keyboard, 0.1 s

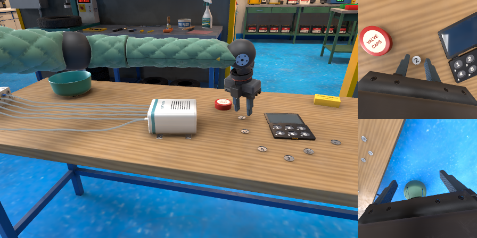R 343 136 252, 0 100 0, 52 0 -86, 110. L 219 376 774, 18 97 17, 70 0 -72, 39. Camera 408, -1 47 88, 100 2 0

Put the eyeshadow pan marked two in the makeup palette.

L> a1 f5 w1
